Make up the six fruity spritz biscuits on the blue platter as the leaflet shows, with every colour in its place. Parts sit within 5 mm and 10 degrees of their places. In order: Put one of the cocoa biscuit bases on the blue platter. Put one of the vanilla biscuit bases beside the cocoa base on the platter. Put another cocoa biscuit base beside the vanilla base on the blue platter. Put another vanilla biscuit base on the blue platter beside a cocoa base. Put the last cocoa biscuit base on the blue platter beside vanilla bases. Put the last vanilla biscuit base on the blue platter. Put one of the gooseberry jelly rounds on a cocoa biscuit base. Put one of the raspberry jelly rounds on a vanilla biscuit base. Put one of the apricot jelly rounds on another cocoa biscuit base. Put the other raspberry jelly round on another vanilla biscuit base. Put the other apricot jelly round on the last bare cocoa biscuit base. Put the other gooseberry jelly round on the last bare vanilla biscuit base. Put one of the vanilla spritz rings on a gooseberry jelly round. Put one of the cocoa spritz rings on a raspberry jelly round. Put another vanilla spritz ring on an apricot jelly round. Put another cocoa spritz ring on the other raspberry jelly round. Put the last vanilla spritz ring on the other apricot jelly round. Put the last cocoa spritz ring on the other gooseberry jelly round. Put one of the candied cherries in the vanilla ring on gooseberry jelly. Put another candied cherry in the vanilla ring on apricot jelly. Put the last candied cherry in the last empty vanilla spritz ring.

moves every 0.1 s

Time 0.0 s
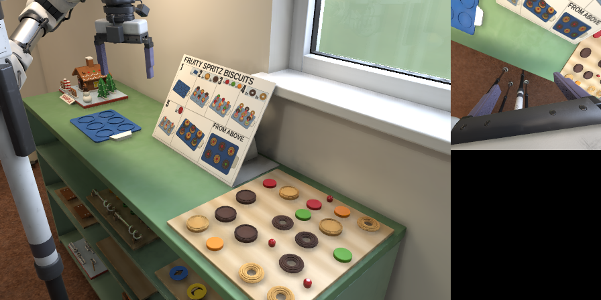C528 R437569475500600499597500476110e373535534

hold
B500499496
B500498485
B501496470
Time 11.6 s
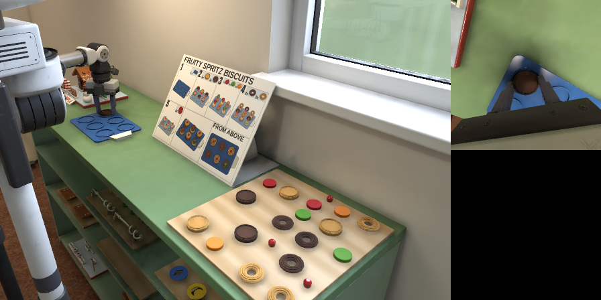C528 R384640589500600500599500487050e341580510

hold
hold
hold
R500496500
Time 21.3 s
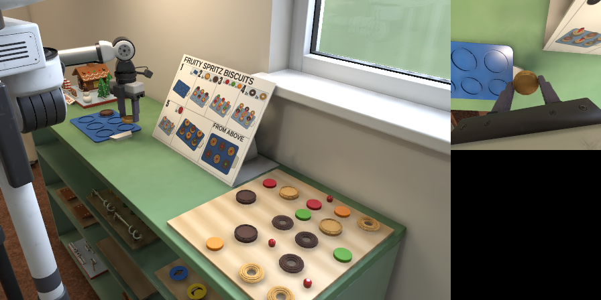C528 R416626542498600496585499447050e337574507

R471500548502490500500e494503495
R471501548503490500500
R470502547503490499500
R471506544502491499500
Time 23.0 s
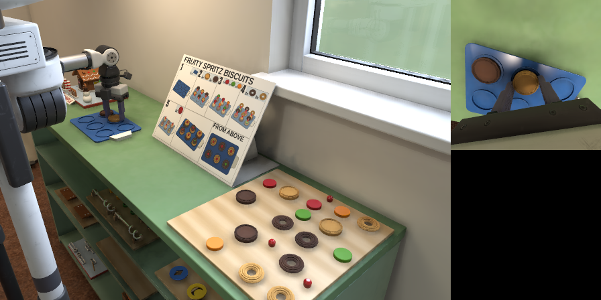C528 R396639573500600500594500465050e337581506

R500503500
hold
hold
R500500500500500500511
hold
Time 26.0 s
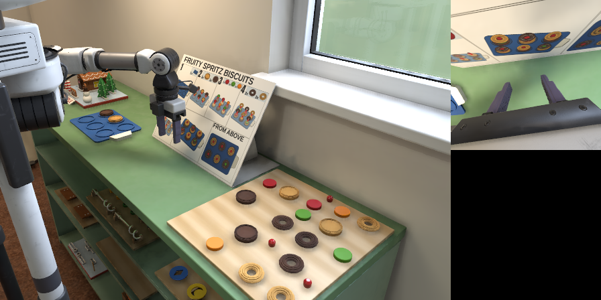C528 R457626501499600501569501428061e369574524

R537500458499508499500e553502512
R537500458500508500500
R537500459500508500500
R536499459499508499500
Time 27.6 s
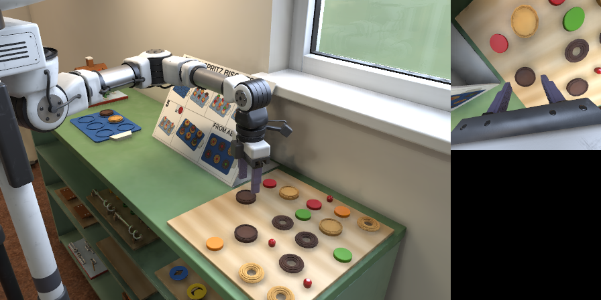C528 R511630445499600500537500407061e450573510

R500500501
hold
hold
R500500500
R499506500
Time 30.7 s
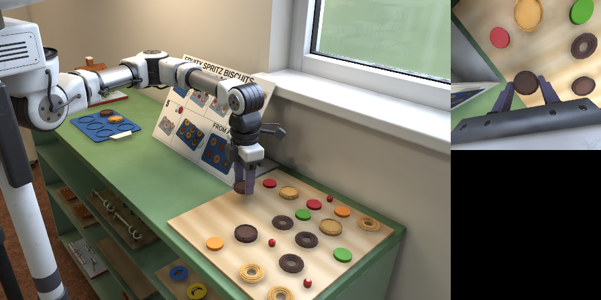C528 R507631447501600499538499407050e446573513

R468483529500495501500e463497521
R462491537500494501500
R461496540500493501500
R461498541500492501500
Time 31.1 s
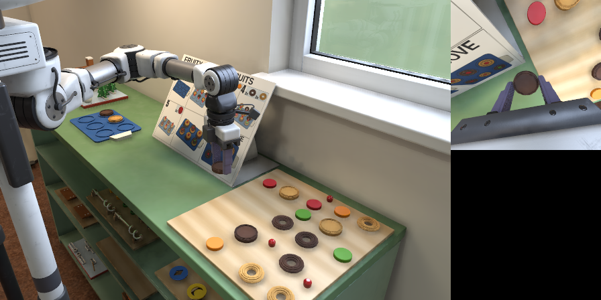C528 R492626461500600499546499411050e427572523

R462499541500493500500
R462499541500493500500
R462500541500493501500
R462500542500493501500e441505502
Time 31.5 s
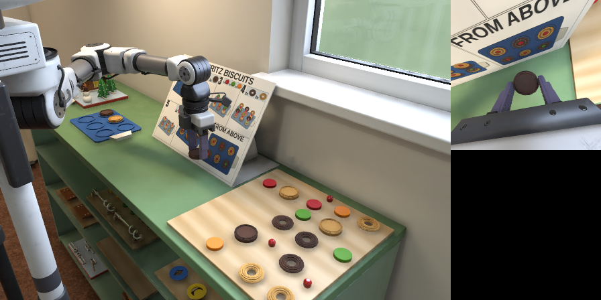C528 R476625479501600499555499417050e401572528

R462501542500493501500
R462501542500493501500
R463500542500493501500
R463500542500493500500
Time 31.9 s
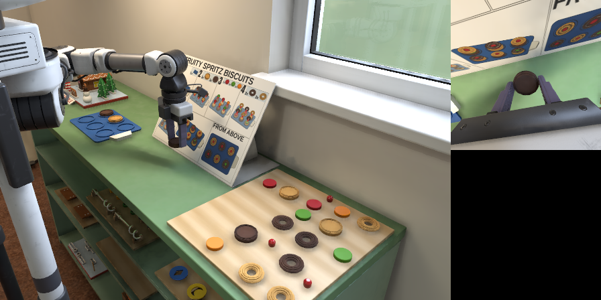C528 R460625497500600499563499423050e375574526

R463500542500493500500
R463500542501493500500e454504482
R463500542501493501500e461504482
R463500542500492501500
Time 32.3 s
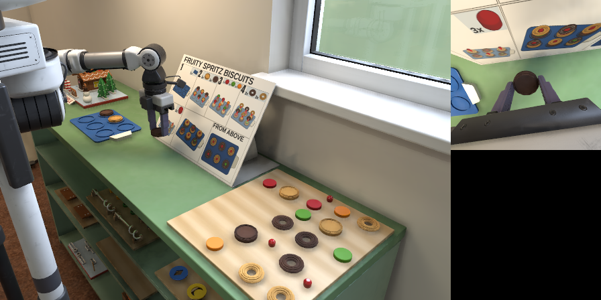C528 R444625516500600499571499430050e355576519

R463500542500492500500
R463500542500493500500
R463500542501493501500
R463501542501492501500
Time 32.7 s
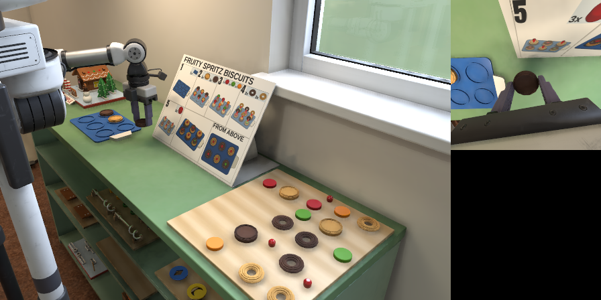C528 R429625534500600499579499438050e342576511

R463501542500492500500
R465503541500492500500
R467507539501493500500e491505492
R473509532501495501500e496508496
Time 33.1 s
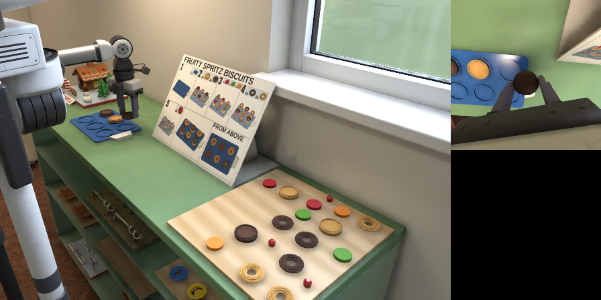C528 R414627552501600499585499448050e337576507

R482510522e498505498
R491507512
hold
hold
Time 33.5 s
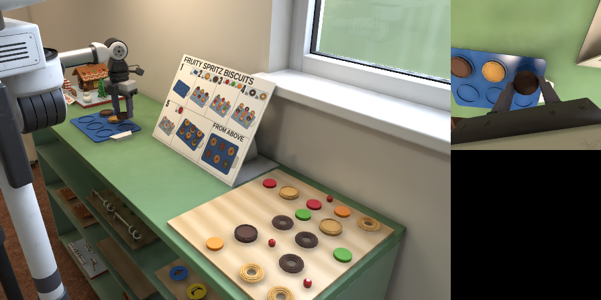C528 R409630558500600499586499449050e336578506

hold
R501510500
R500520500
R500522499
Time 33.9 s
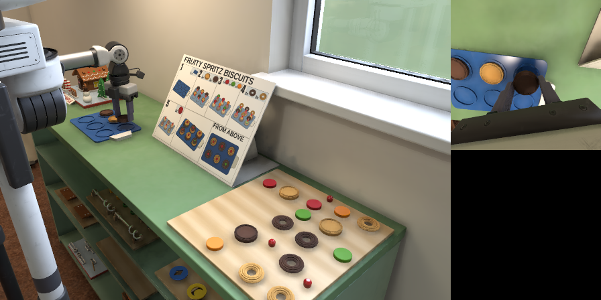C528 R409634558500600500586500449050e336580506

R500516500
R500510500
R500507500
hold
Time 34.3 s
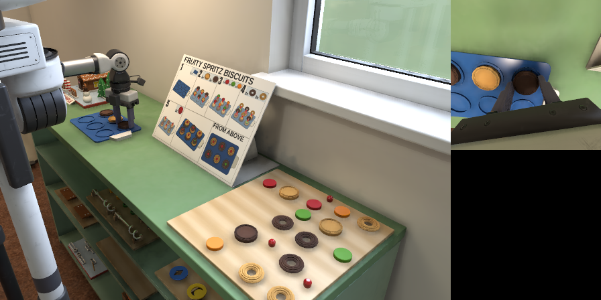C528 R409639558500600500586500449050e336582506

hold
hold
R500500500500500500511
hold
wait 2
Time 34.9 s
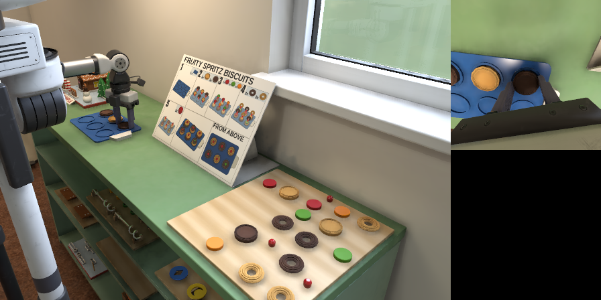C528 R409640558500600500586500449052e336582506

hold
hold
R500495499
R500486498
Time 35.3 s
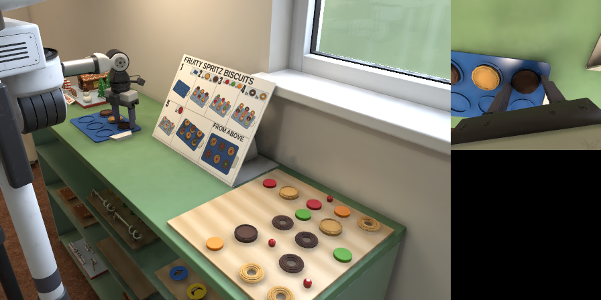C528 R409638558500600500586500449061e336582506

R501477490500501500500
R505472478501502500500
R512475466501504500500
R523483458500506500500e498497499
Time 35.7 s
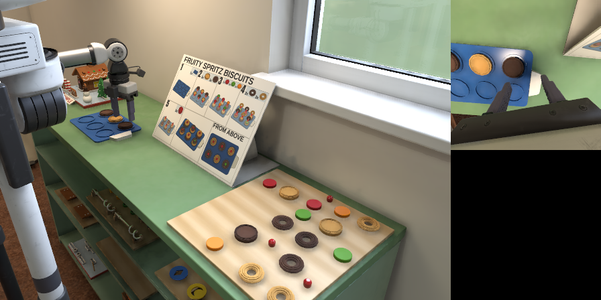C528 R412627547500600501584501446061e334577504

R531491455500508500500
R534496455500509499500
R535497456501508499500
R537498456501508499500
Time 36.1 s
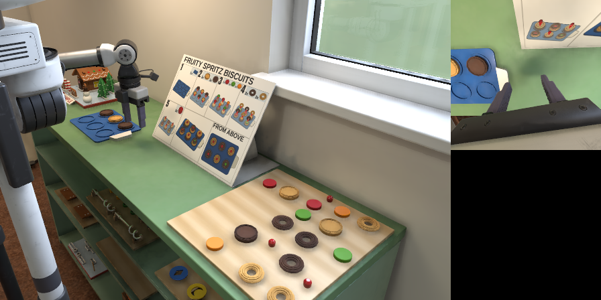C528 R427625528501600503577501436061e337576507

R538499456500509499500
R538499457500509499500
R537498457500509499500
R538498457500509498500e539500523
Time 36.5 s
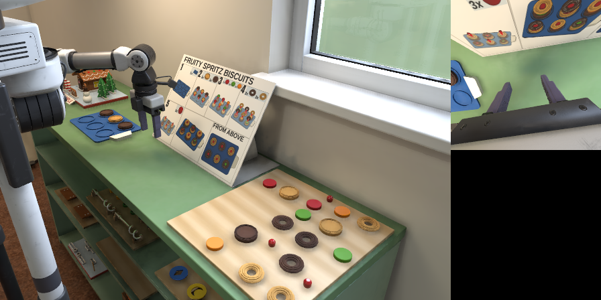C528 R442625509502600503567501426061e350575516

R539499457500509498500e544501523
R539499458501509499500e550498523
R539498458501509499500e556497519
R539498458500509498500
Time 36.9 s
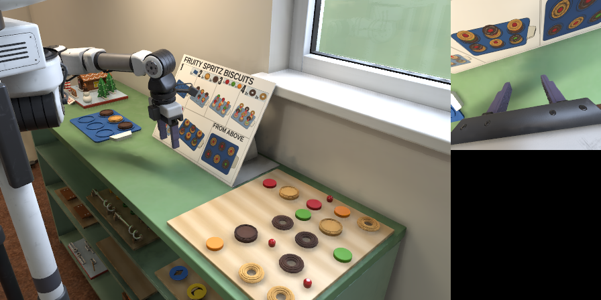C528 R459624490504600504557501418061e372574525

R539499458500510498500
R540499459501510498500
R541498460501510498500
R541498461500510498500
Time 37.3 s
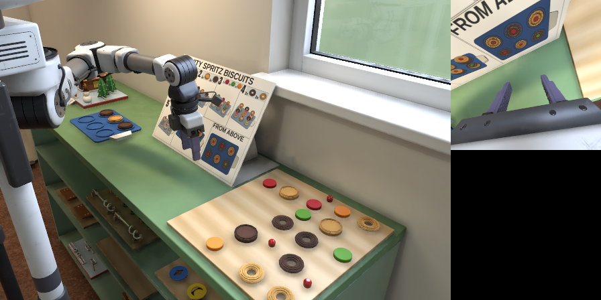C528 R476623473507600504544501410061e400571528

R542498462500510498500
R543498462500510498500
R545499464500511498500e559501483
R546500466501512498500
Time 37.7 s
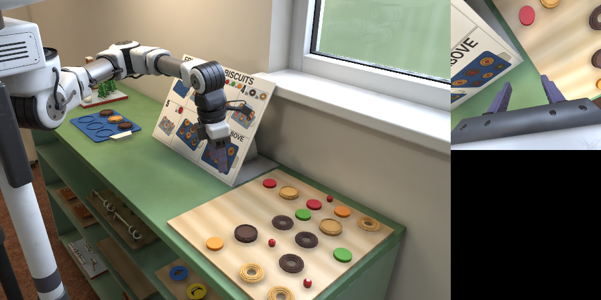C528 R495623456510599503529500404061e427570523

R548501469501513497500
R550501473500514497500
R552503479500514497500
R555505486500514497500
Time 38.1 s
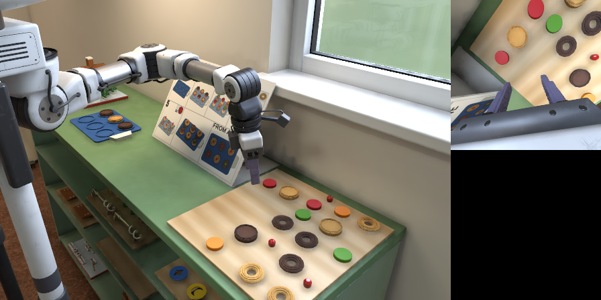C528 R517624445514599502509500400061e447570512

R555508496500513497500
R551510508500510497500e521511484
R540510514500506498500
R527509514
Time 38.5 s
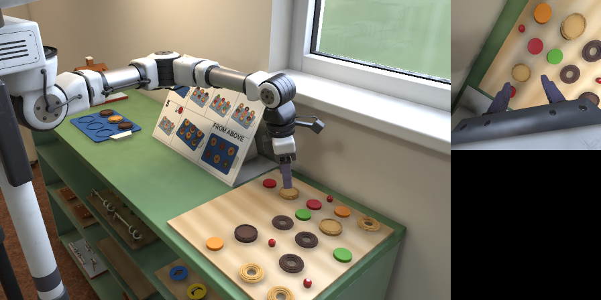C528 R536628447516599499497500400061e456573505

R514506510
R506502505
R501500502
hold
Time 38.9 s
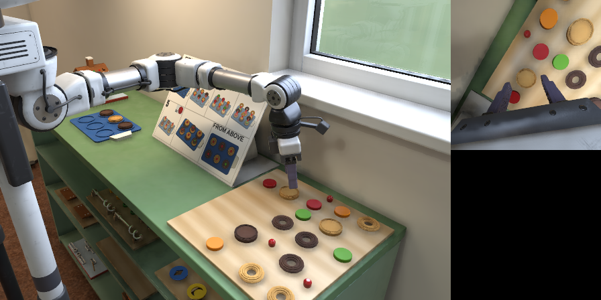C528 R539629449517599499497500400061e457574504

hold
hold
R500511501500500499500
R501521501
R501522501
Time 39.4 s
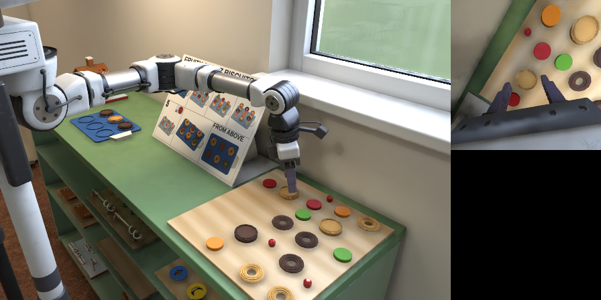C528 R539633449518598499497500400061e457576504

R501517501
R499512501
R499507500
R500503500
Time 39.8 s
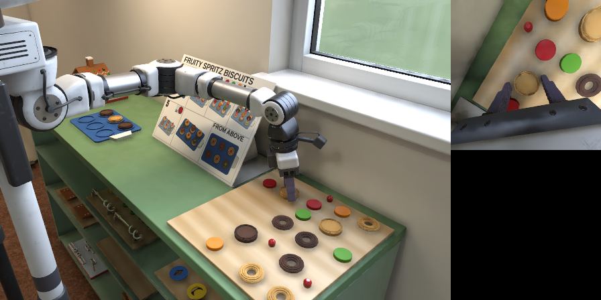C528 R539639450518598499497500400061e457578504

hold
hold
hold
R500500500500500500497
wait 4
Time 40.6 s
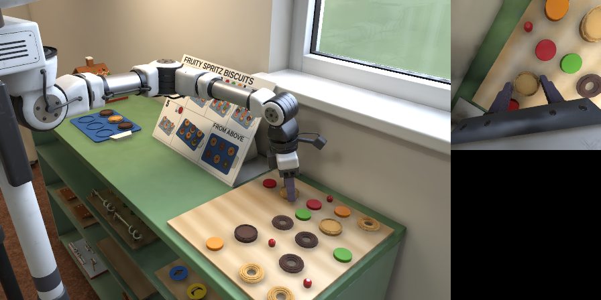C528 R539639450518598499497500400058e457579504

R500500500500500500497
hold
R500500500500500500497
hold
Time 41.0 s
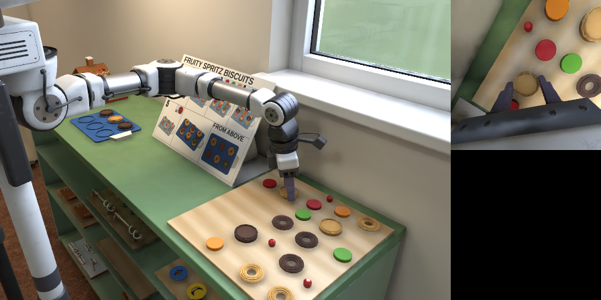C528 R539639450518598499497500400052e457579504

R500500500500500500497
hold
R500500500500500500497
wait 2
R499496498
R498488496
R491479490500499500500
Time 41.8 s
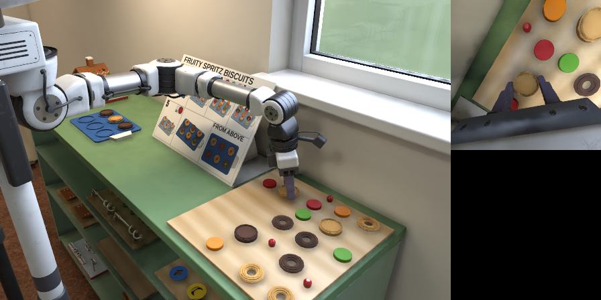C528 R538637449518598499497500400050e457577504

R479473481500497501500
R466474481500494502500
R456479491500491502500
R450486504500488503500e476495519
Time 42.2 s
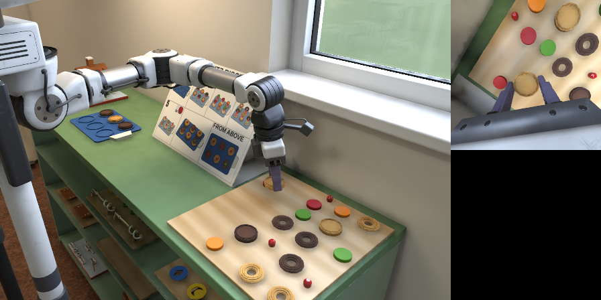C528 R525626443516599501505500400050e454571507

R448490514499487504500
R448493521499487504500
R450495525499487503500
R451498528499487503500
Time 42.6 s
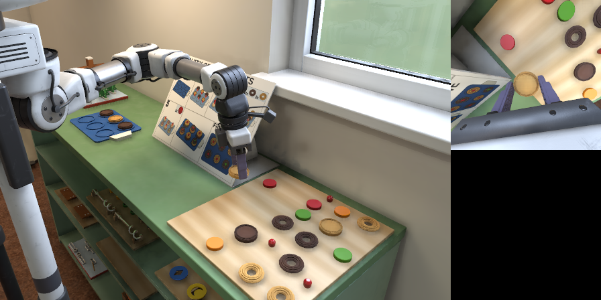C528 R503623451512599503524500403050e438570517

R453499531499487503500
R454499533499488503500e447505519
R455500533499488502500
R455501534499489502500
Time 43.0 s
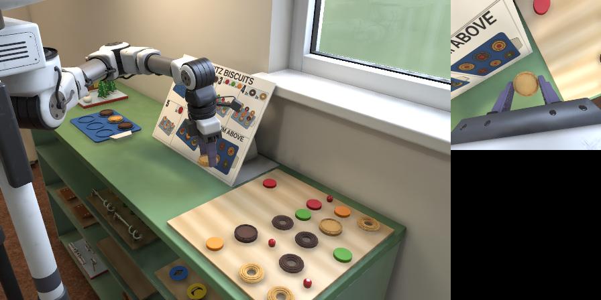C528 R484622464508600503541499409050e416571526

R456502536500489502500
R457501536500489502500
R458501536499489502500
R458502536499490501500e434507493
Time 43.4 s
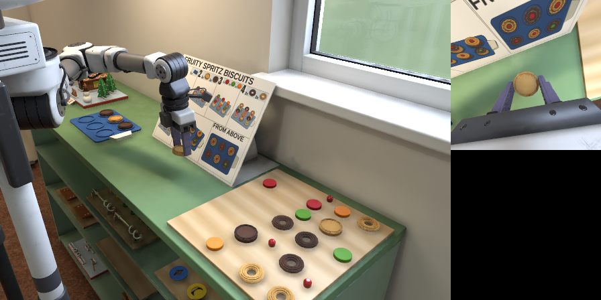C528 R465623480506600503555500417050e388572528

R458502536500490501500e435507488
R458501537500490501500e437505482
R459501537500490500500e439505477
R459502537501490500500e444506473
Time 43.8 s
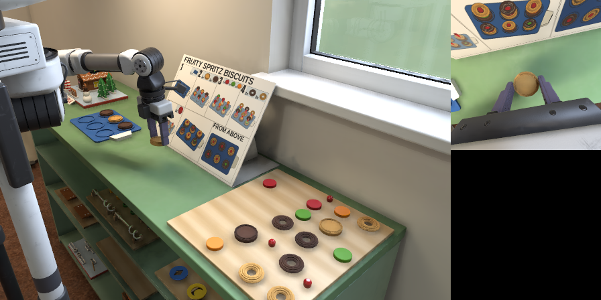C528 R448623496505600504567499426050e359575521

R460502537501490500500e449506472
R460501537501490500500e455505470
R459502537500490501500
R459500538501490500500
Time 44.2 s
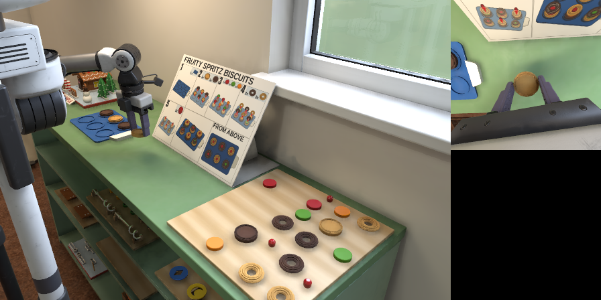C528 R430624512505600505577499437050e339578508

R459501538501490500500
R459501537501490500500
R460501537502490500500
R460501537502490500500
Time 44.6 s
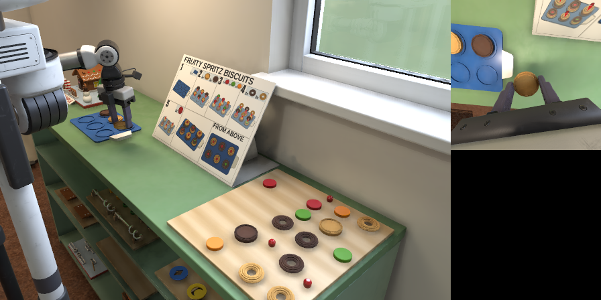C528 R413625528505600507586500449050e326579496

R460501538502490500500e485504480
R460501538502490499500
R460501538502490499500
R460501538503490500500
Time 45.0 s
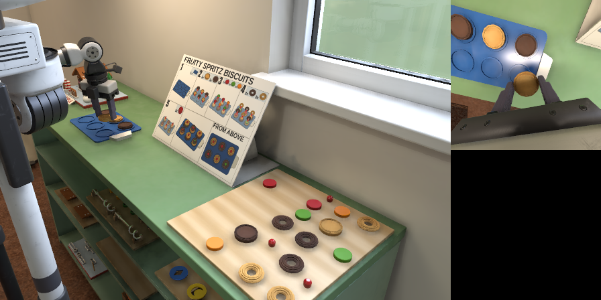C528 R396625545505599510593499462050e320580488

R461500539503490500500
R461501540503490500500
R462502540503490500500e501504501
R464505539503491500500
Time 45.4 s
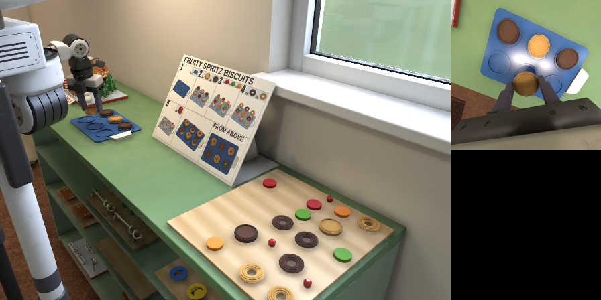C528 R379626562504599514597500476050e319580486

R468508539503493500500
R476508533502495500500
R485508522501497500500
R493506512
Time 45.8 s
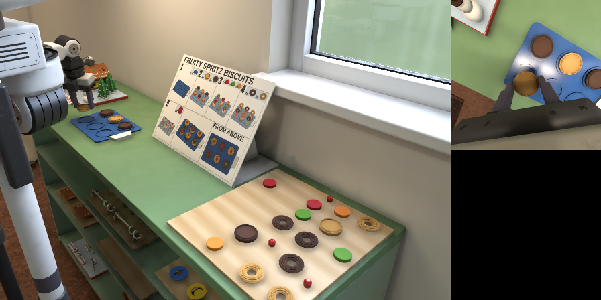C528 R368629576503599517599500484050e321581489

R498503505
hold
hold
R501510499
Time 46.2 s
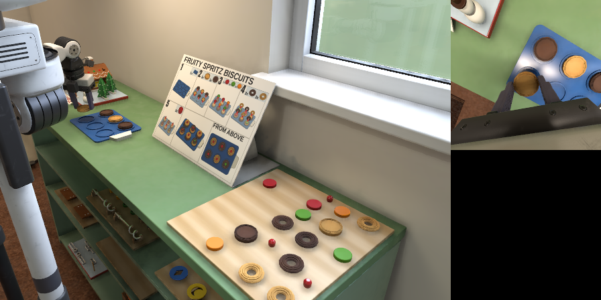C528 R368630577503598517599500484050e322582490

R502519499
R502521499
R501516499
R500511499
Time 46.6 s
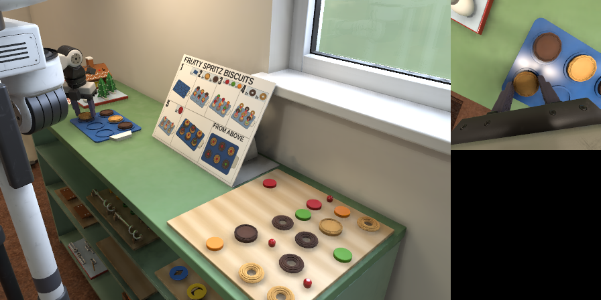C528 R368637577503598517599500485050e322585489

R500507500
hold
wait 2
R500500500500500500511
hold
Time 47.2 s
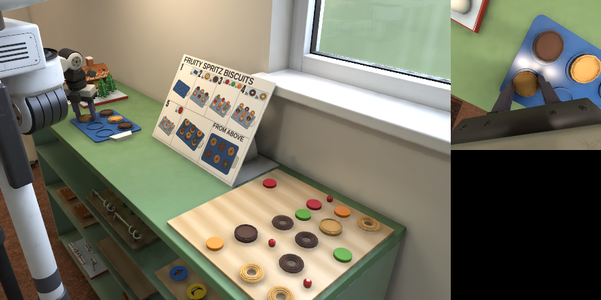C528 R368639577503598517599500485050e322586489

hold
hold
hold
hold
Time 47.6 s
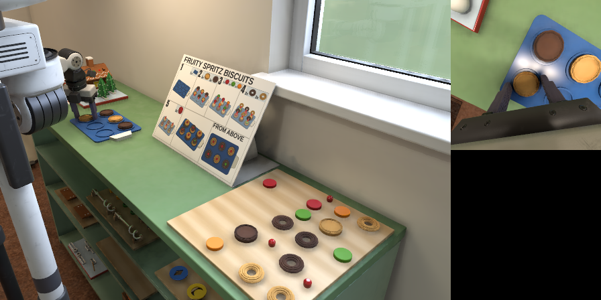C528 R368639577503598517599500485061e322586489

R500495500
R501486500
R506477496500501500500
R515473488499503500500e500489502
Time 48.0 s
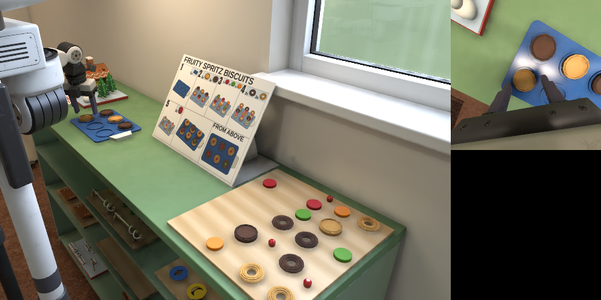C528 R370632575503598517599500483061e322583489

R525476478498505501500e499491500
R534485468497507501500e501494502
R539492462496509501500
R540496459496509500500
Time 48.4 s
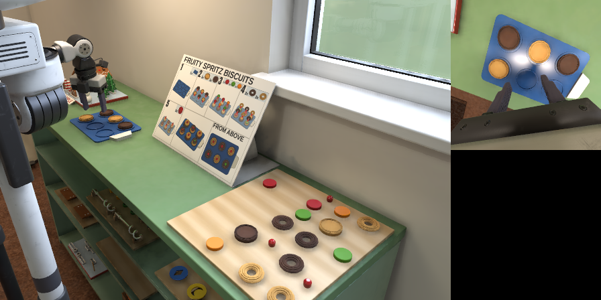C528 R385626561503599513596501473061e321580489

R540498458496509500500
R539499458496509501500
R539500458496509501500e506500509
R539500457496509501500e510502513
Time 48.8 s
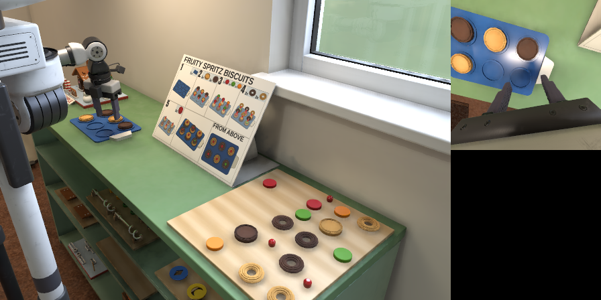C528 R401626543503600508592501460061e323579492

R540500457497509501500
R539500458497509501500
R539500458497509501500
R538500458497509501500
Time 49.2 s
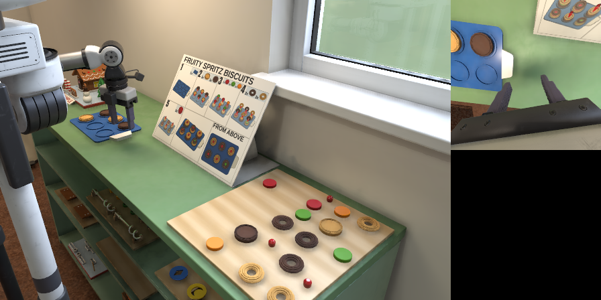C528 R418625524501600504585501448061e329578500

R538500457497509501500
R538500457497509501500e530501528
R538500457498509501500
R538500457498509501500
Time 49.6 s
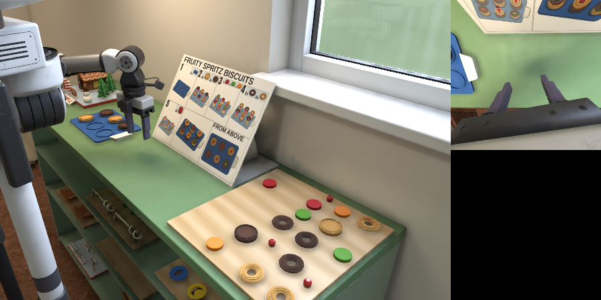C528 R434625506499600501578501437061e343578511

R538500457498509501500
R538500457498509500500
R537500457498509500500
R537500457499509500500
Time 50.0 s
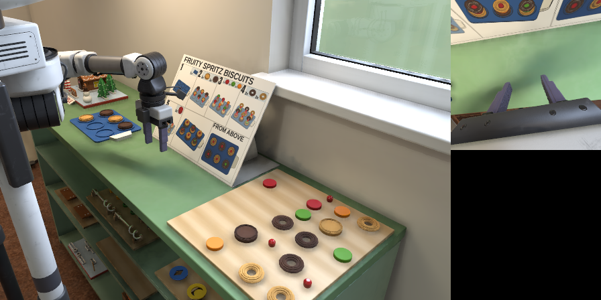C528 R449625487498600499569501427061e366575523

R537500457499509500500
R537500456499509500500e569499512
R536500456499509500500e571500506
R536500456499509500500e570499500
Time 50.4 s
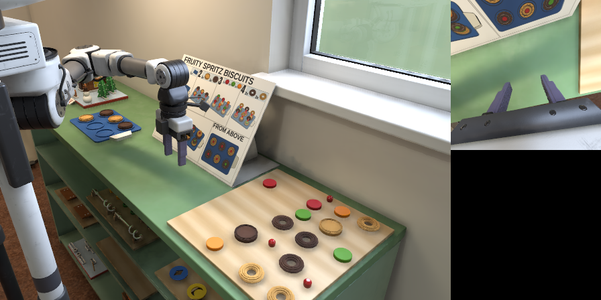C528 R465626468497600498558501419061e396574528

R536500456500509500500e570498495
R536500456500509500500
R536500456500510499500
R536500456500510499500
